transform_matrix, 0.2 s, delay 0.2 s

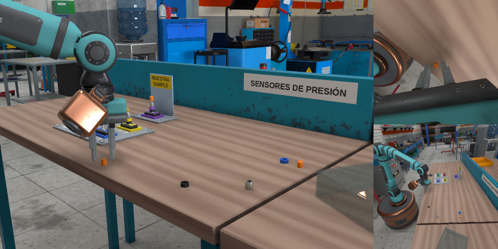R 674 -54 25, 0 0 -100, 98 -18 0, 27. Camera 543 -873 296, 36 90 -25, 92 -38 -2
matrix: 0.178 0.984 -0.003 0.674 0.984 -0.178 -0.001 -0.054 -0.001 -0.002 -1.000 0.025; gripper: 0.027

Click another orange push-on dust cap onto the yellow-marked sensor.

matrix: 0.178 0.984 -0.002 0.674 0.984 -0.178 -0.001 -0.054 -0.001 -0.002 -1.000 0.016
